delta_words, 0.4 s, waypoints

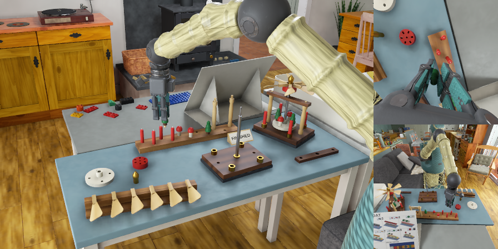R -86 555 1186, 1 100 0, 21 -1 98, 18. Base. Camera 705, 1 45 89, 100 -1 0

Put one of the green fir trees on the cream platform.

R left 110 down 28 near 101 ccw 23 close 18 B500500500
